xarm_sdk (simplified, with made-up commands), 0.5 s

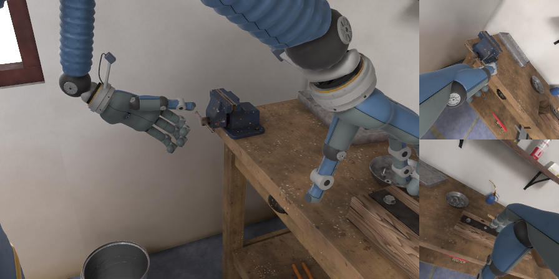R 834 -74 385, 0 0 -100, 100 0 0, 154, tips 26 -17 196, 37 167 199, 7 168 200, -22 168 194. L 555 365 263, 55 -71 -43, -56 -70 44, 0, tips 106 -152 127, 41 -130 168, 9 -136 177, -24 -126 169. Camera 447 -559 798, 19 85 -50, 98 -22 -1
right.set_servo_cartesian([834.1, -74.3, 384.9, 180.0, 0.1, 90.0])
right.set_gripper_position(850)
right.move_thumb(26.3, -17.3, 196.4)
right.move_index(37.1, 167.0, 198.5)
right.move_middle(7.0, 167.8, 199.6)
right.move_ring(-22.1, 168.4, 193.7)
left.set_servo_cartesian([555.4, 365.5, 262.7, 134.5, -52.1, -0.2])
left.set_gripper_position(0)
left.move_thumb(106.2, -152.1, 126.9)
left.move_index(41.1, -129.8, 167.7)
left.move_middle(8.8, -135.7, 177.1)
left.move_ring(-23.9, -126.0, 168.5)

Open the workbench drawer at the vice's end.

right.set_servo_cartesian([834.4, -74.3, 385.1, 180.1, 0.0, 90.0])
left.set_servo_cartesian([655.8, 293.4, 149.4, 96.5, -40.4, 52.3])
left.move_thumb(106.2, -152.3, 127.5)
left.move_index(40.7, -129.1, 168.0)
left.move_middle(8.8, -135.8, 177.1)
left.move_ring(-23.9, -125.9, 168.5)
